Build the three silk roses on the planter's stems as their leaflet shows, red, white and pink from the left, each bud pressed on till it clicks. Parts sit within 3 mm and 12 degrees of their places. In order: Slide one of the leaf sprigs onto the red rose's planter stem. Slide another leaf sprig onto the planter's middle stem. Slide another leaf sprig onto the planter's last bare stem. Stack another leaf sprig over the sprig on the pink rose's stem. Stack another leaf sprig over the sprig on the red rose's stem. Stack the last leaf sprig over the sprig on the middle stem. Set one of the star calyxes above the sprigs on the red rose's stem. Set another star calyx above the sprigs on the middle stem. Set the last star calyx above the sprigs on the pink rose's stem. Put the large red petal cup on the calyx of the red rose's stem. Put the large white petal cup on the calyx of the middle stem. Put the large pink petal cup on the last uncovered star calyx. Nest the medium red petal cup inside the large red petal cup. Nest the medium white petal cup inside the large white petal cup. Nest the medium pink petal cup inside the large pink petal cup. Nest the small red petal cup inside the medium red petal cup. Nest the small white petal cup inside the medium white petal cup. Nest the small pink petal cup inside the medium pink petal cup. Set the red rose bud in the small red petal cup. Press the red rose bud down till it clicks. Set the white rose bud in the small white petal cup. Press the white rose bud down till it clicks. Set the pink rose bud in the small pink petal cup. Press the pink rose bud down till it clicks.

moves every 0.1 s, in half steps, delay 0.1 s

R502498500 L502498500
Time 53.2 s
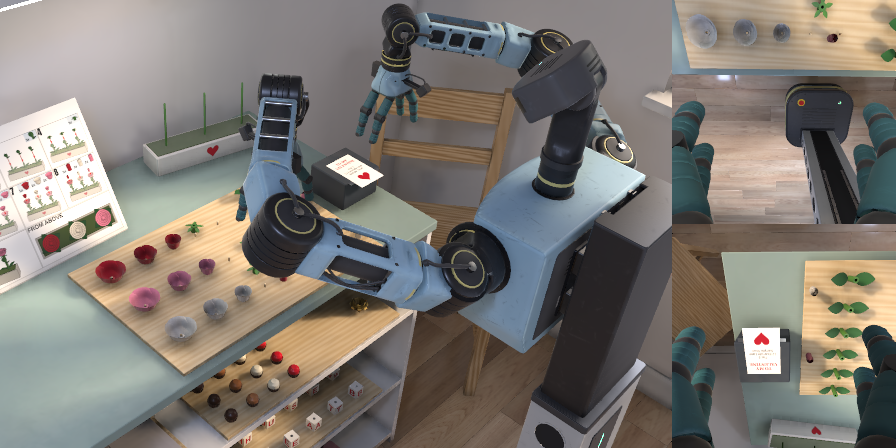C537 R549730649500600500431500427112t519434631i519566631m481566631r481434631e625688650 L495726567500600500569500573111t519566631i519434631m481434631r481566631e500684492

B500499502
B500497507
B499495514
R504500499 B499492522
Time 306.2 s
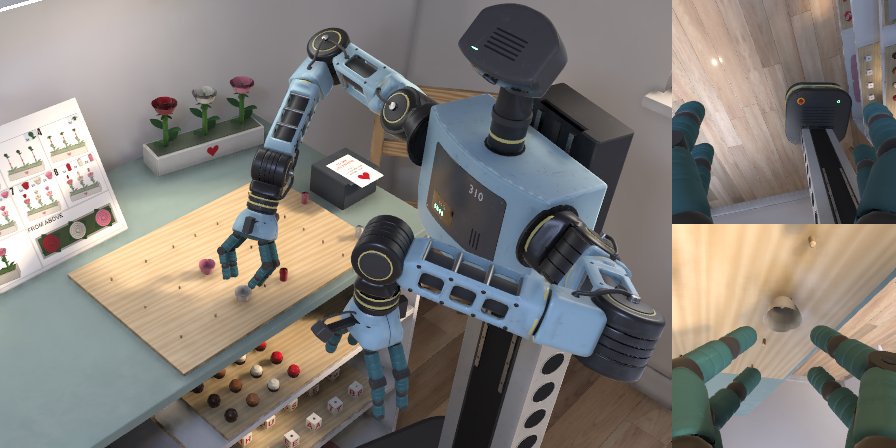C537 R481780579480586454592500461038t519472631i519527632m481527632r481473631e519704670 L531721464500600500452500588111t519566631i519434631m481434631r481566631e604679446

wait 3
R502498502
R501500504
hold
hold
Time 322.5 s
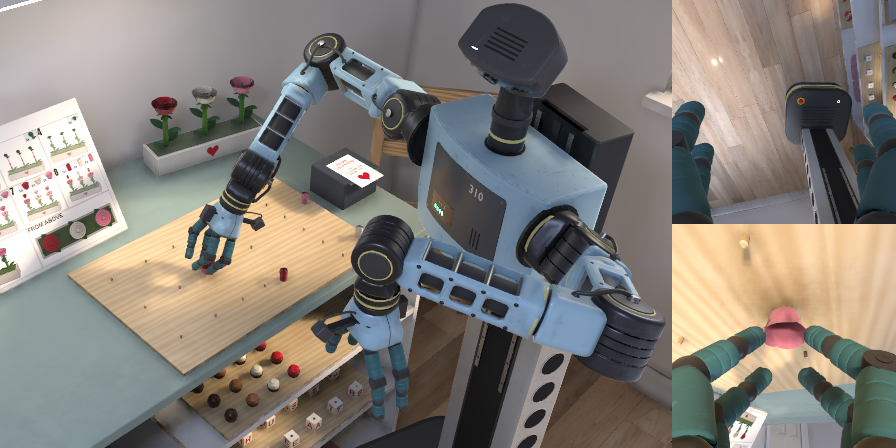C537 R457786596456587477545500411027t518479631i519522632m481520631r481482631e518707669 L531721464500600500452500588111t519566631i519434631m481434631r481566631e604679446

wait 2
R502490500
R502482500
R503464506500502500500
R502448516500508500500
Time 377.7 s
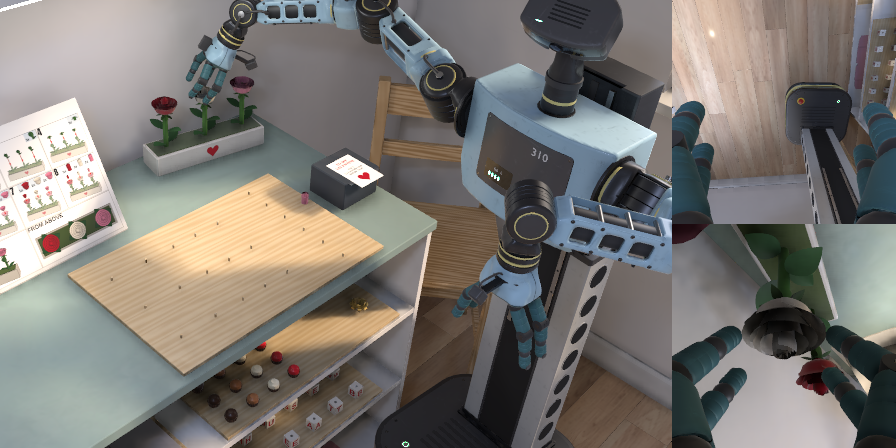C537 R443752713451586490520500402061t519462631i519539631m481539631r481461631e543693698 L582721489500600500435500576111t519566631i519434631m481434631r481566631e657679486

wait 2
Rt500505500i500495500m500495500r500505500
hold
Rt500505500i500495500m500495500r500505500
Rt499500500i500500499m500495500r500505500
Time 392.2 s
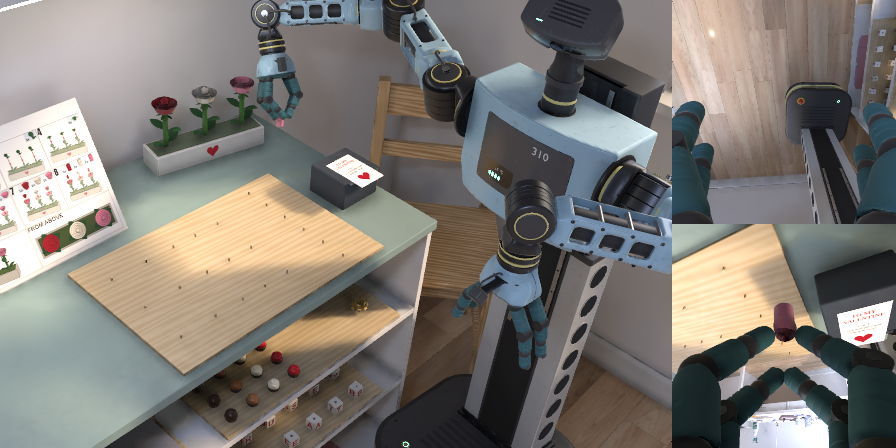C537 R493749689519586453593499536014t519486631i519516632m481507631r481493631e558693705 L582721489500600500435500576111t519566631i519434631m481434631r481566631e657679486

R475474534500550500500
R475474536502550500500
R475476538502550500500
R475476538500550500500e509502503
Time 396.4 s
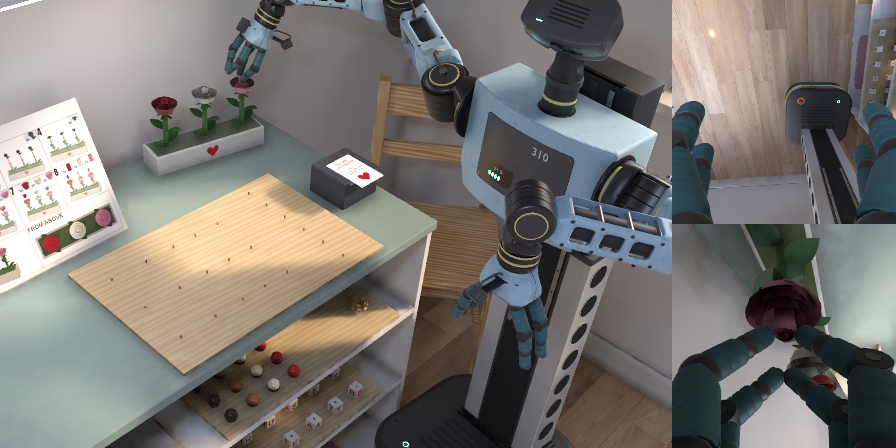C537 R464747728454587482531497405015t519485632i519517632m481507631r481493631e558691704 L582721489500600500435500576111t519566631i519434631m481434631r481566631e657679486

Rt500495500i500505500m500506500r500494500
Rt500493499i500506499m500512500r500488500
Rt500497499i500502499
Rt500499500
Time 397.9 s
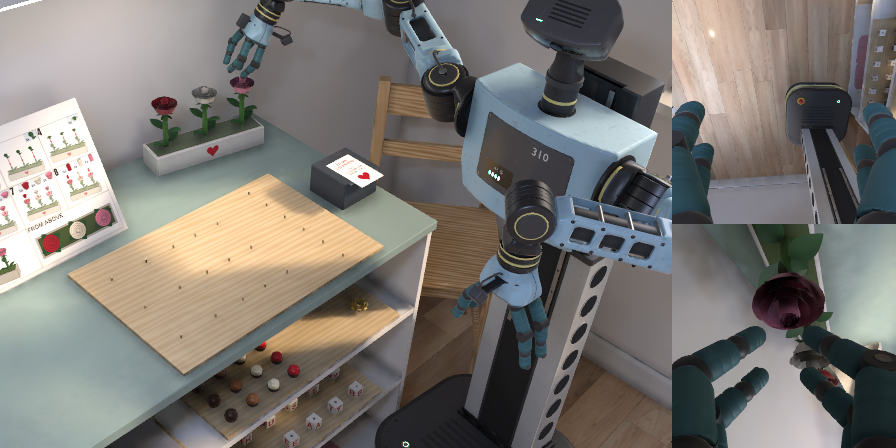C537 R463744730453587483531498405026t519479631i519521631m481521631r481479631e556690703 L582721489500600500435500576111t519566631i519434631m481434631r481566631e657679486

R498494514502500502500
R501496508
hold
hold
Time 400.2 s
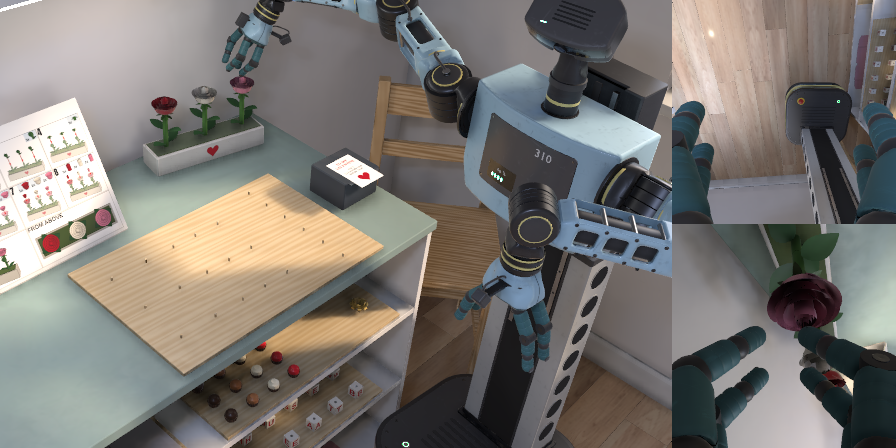C537 R463745732453586483531499405022t519479631i519518630m481521631r481479631e553692703 L583721488500600500435500576111t519566631i519434631m481434631r481566631e657679486

R503494506i500507504
R503488504
R504486501502500502500i500506502
R504488499
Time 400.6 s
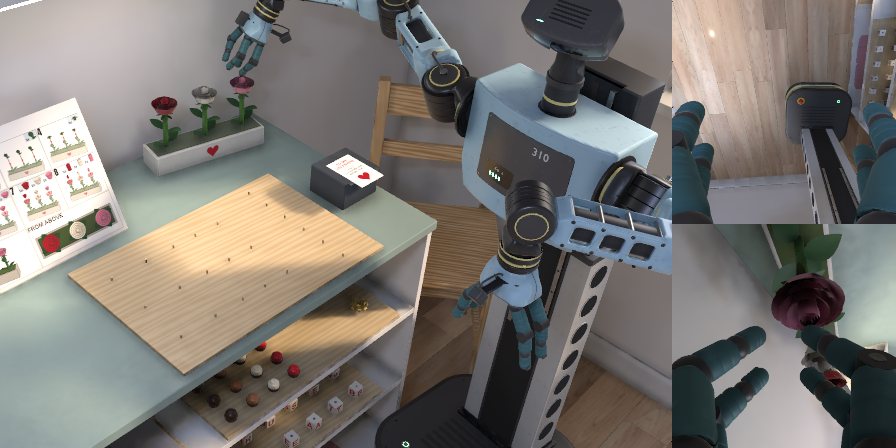C537 R463745733453587484531499405027t519479631i519523634m481521631r481479631e555691703 L581721489500600500435500576111t519566631i519434631m481434631r481566631e657679486

Ri500499498
Ri500496498
Ri500496498
hold
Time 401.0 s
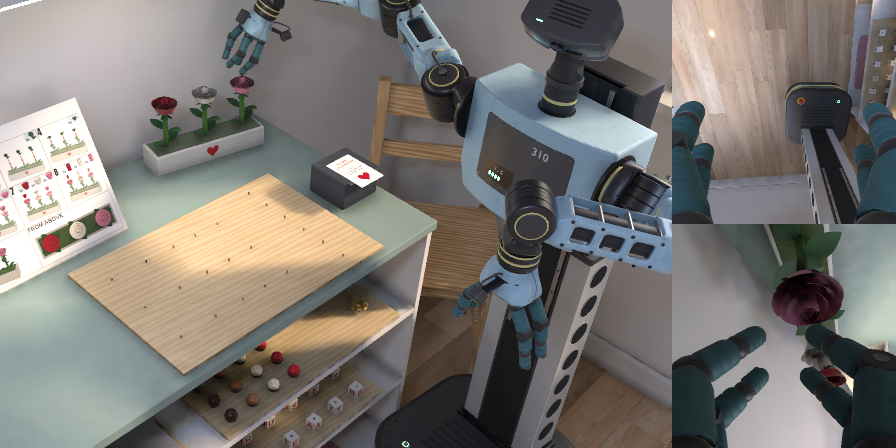C537 R463743733452587485531500405027t519479631i519523633m481521631r481479631e555691703 L582721489500600500435500576111t519566631i519434631m481434631r481566631e657679486

Ri500499499
Rt500489500i500511499m500511500r500488500
R506498497t500482500i500518500m500518500r500482500
R505500493i500516500r500484500
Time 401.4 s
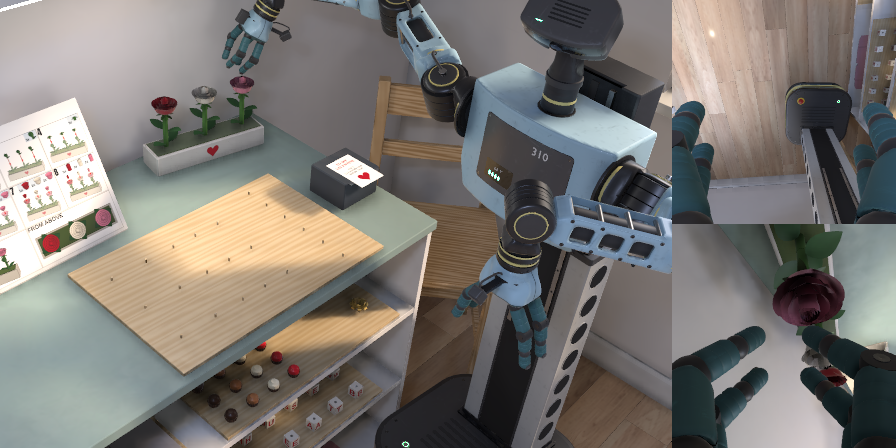C537 R463743733452587484531500405036t519473631i519526631m481526631r481474631e555690703 L582721489500600500435500576111t519566631i519434631m481434631r481566631e657679486

R505502491
R506504489
R506504489m500502500
R506504489
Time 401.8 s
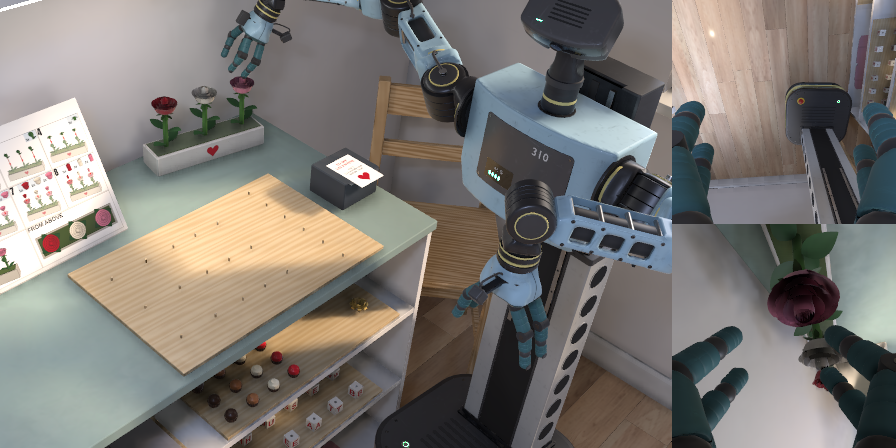C537 R463744732452587485531500405060t519462631i519538631m481538631r481462631e556690703 L582721489500600500435500576111t519566631i519434631m481434631r481566631e657679486

R506502489
R508504489
R508504489
R506506489
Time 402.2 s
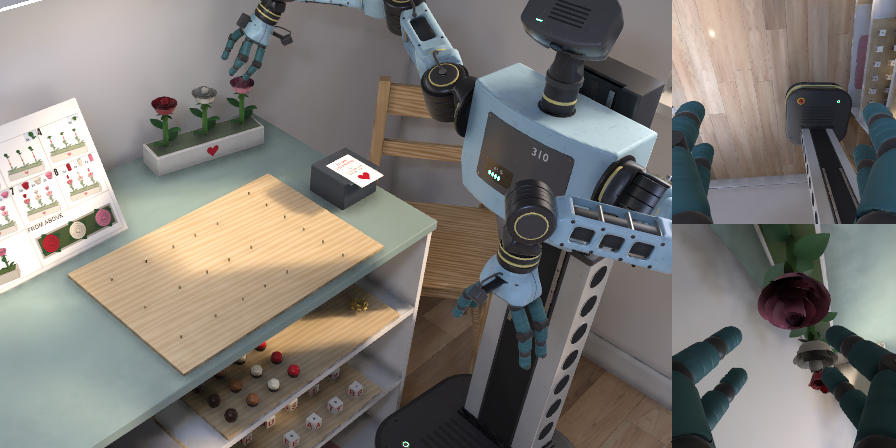C537 R464745730452587485531500405061t519462631i519538631m481539631r481462631e558689704 L582721489500600500435500576111t519566631i519434631m481434631r481566631e657679486

R507510491
R505518493
R503526495
R504530497
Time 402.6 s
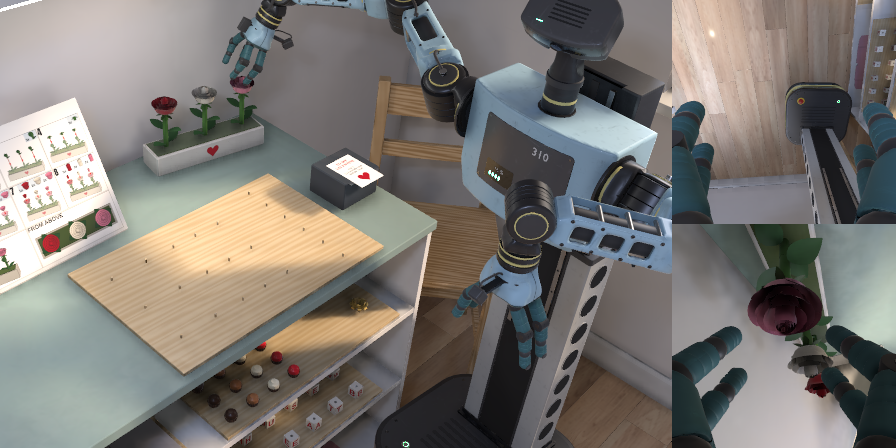C537 R464747728452587485531500405061t519462631i519539631m481539631r481462631e559689704 L582721489500600500435500576111t519566631i519434631m481434631r481566631e657679486

R504530497
R504522499
hold
hold
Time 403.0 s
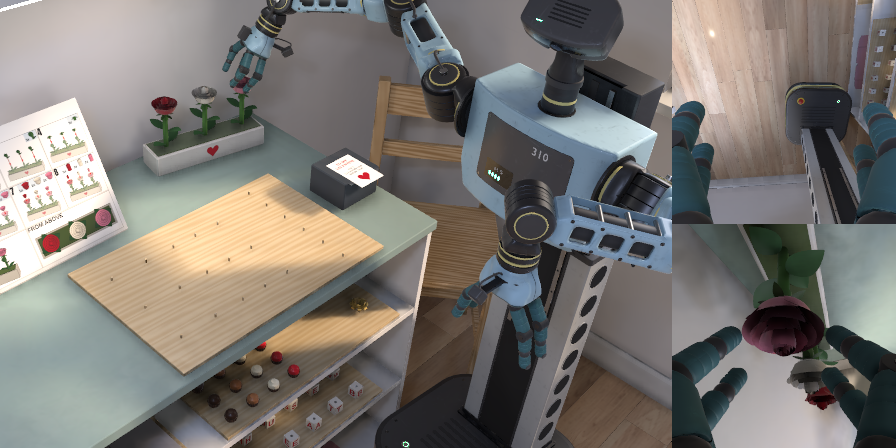C537 R464752728452586484531500405061t519462631i519539631m481539631r481462631e559691704 L582721489500600500435500576111t519566631i519434631m481434631r481566631e657679486

hold
hold
Rt500505500i500495500m500495500r500505500
hold
Rt500505500m500495500r500505500
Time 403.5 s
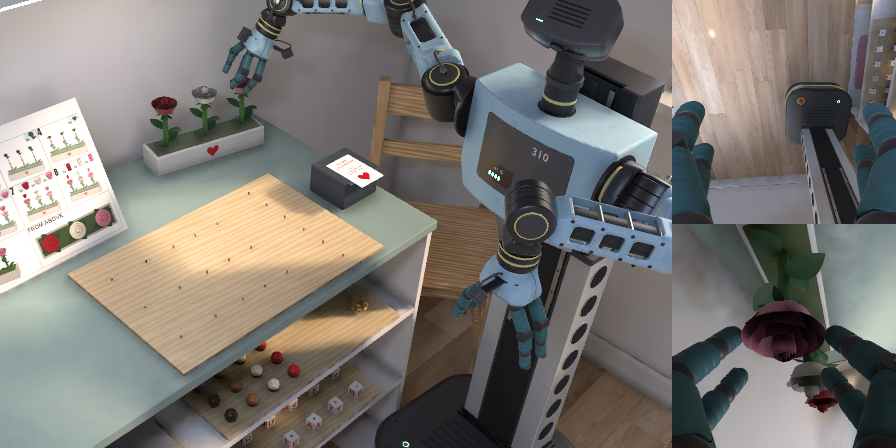C537 R464753728452587484531500405056t519464631i519537631m481537631r481463631e559691704 L582721489500600500435500576111t519566631i519434631m481434631r481566631e657679486

Rt500505500i500495500m500495500r500505500
Rt500505500i500495500m500495500r500505500
Rt500502500i500497500m500498500r500502500
Ri500498499
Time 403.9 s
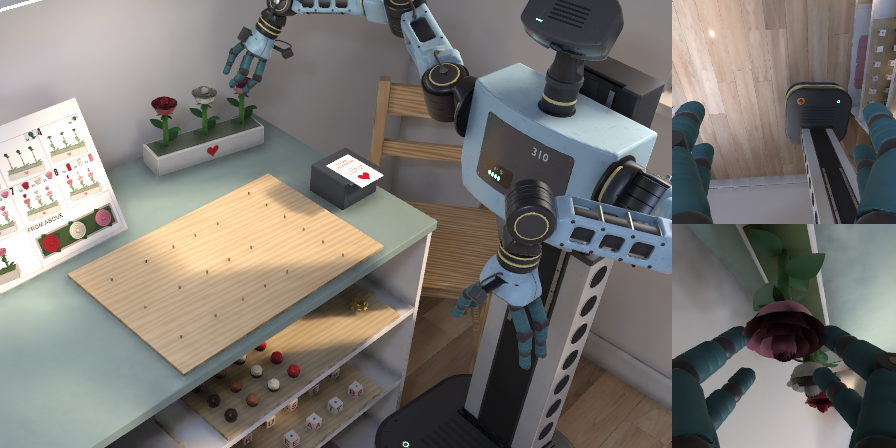C537 R464752728452587485531500405050t519468631i519534632m481531631r481469631e559691704 L582721489500600500435500576111t519566631i519434631m481434631r481566631e657679486

hold
Ri500497499
hold
hold
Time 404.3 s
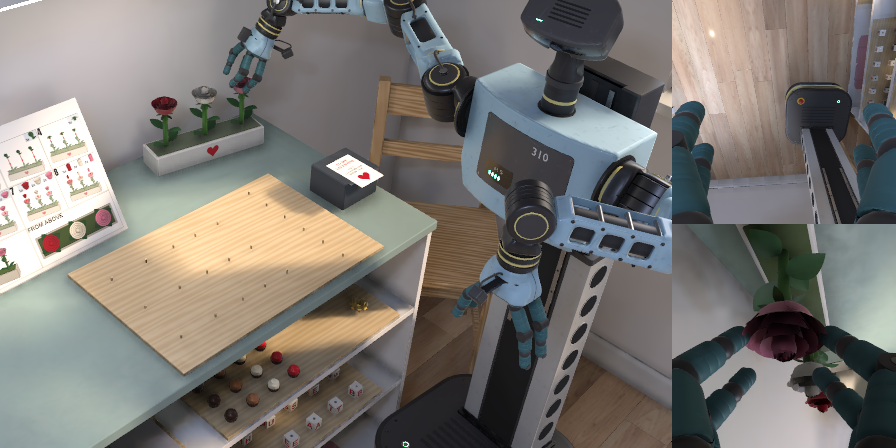C537 R464752728452587485531500405050t519467631i519534631m481531631r481469631e559691704 L582721489500600500435500576111t519566631i519434631m481434631r481566631e657679486

R502496500
R502494500
R502492500
R504492499
R504492499
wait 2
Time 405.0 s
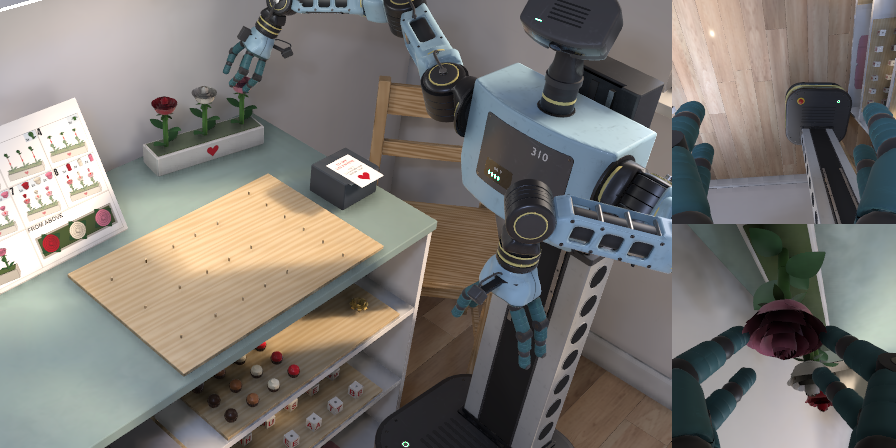C537 R464752728452587484531500405051t519467632i519534631m481531631r481469631e559691704 L582721489500600500435500576111t519566631i519434631m481434631r481566631e657679486

R504496499t500501500i500499500
R504500499t500501500i500499500
Rt500498500i500502500m500502500r500498500
Rt500495500i500504500m500505500r500495500
R504500499t500495500i500505500m500506500r500494500
Ri500503500m500505500r500494500
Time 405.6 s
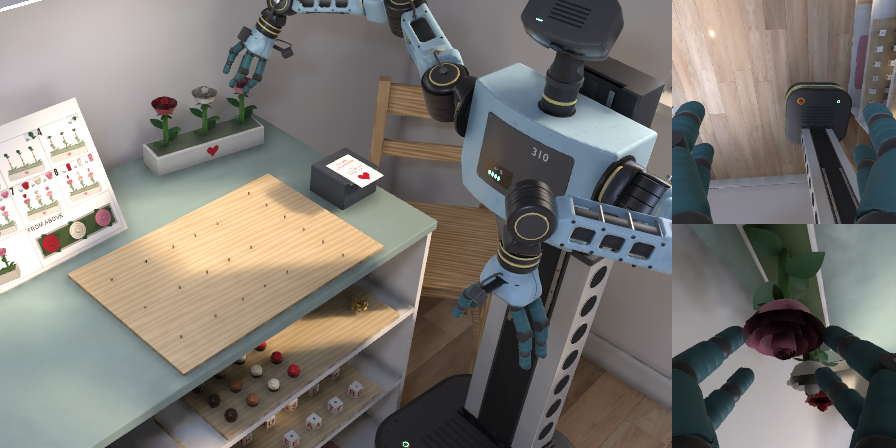C537 R464752728452586484531500405056t519464632i519537631m481534631r481466631e559691704 L582721489500600500435500576111t519566631i519434631m481434631r481566631e657679486

R502500500i500501500
Rm500502500r500498500
R502492500
R504480499
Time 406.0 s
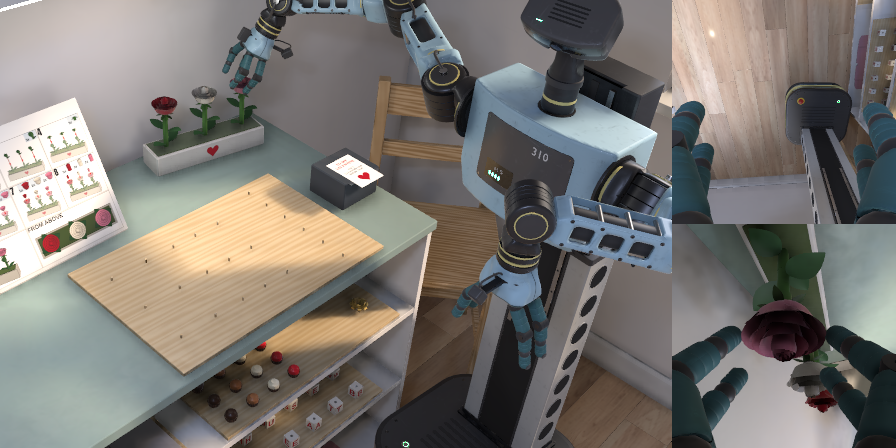C537 R464752728452587484531500405060t519462632i519538631m481538631r481462631e559691704 L582721489500600500435500576111t519566631i519434631m481434631r481566631e657679486

R505458495500502500500t500500499
R504434489500506500500e518476497
R506418473500512500500
R509412454500518502500
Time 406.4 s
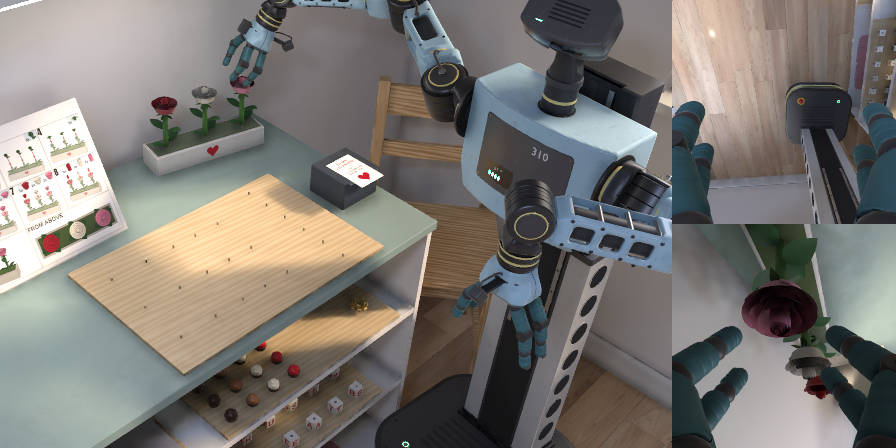C537 R464744726452587486528500404060t519462631i519538631m481538631r481462631e561687704 L582721489500600500435500576111t519566631i519434631m481434631r481566631e657679486

R512416433500524502500
R514424417500526500500
R516434405498530500500
R515446395498530500500
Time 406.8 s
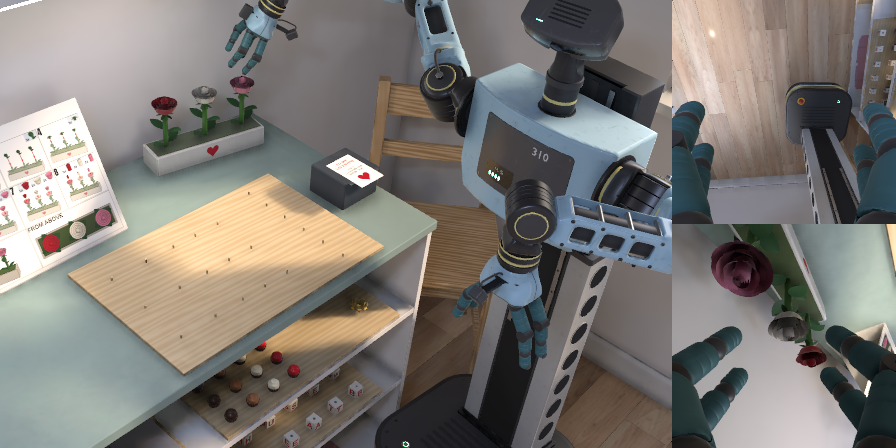C537 R466732716450587493516501401060t519462631i519538631m481538631r481462631e566678702 L582721489500600500435500576111t519566631i519434631m481434631r481566631e657679486

R516458392498530500500e525434466
R517470396498528500500e519454475
R515480411498524500500e514474486
R512488433498518500500e507488493
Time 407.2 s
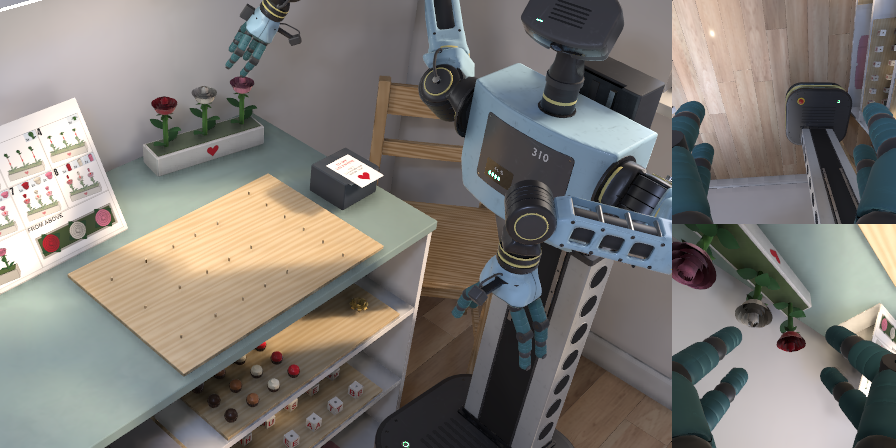C537 R468725697450586503496501400060t519462631i519538631m481538631r481462631e571665696 L582721489500600500435500576111t519566631i519434631m481434631r481566631e657679486

R508494458e503494495
R505498479498504500500
hold
hold
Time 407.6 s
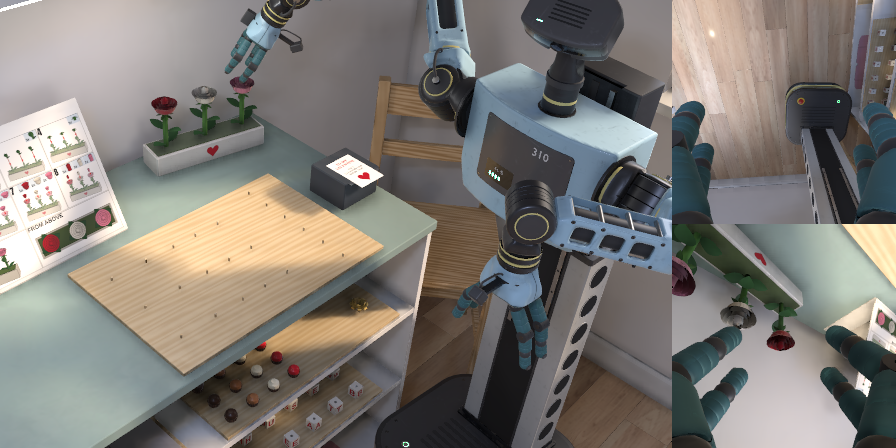C537 R469724692450586505492501400060t519462631i519538631m481538631r481462631e572664695 L582721489500600500435500576111t519566631i519434631m481434631r481566631e657679486

hold
hold
hold
hold
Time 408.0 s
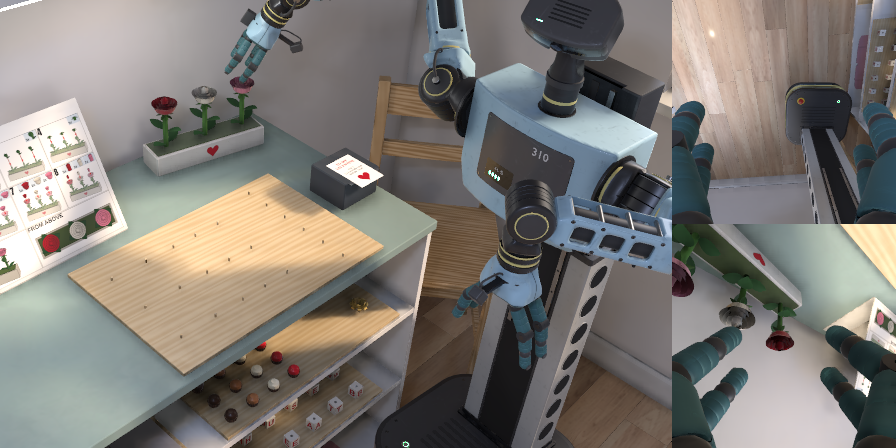C537 R469724692450586504492500400060t519462631i519538631m481538631r481462631e572664695 L582721489500600500435500576111t519566631i519434631m481434631r481566631e657679486

hold
hold
hold
hold
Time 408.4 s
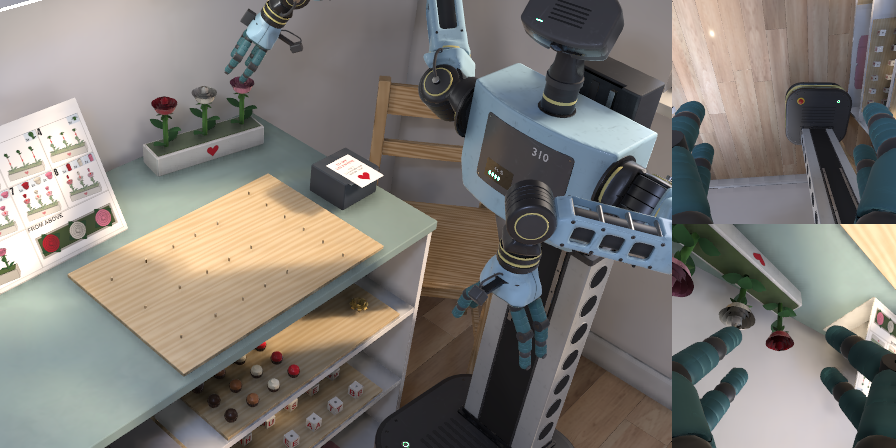C537 R469724692450586504492500400060t519462631i519538631m481538631r481462631e572664695 L582721489500600500435500576111t519566631i519434631m481434631r481566631e657679486

done
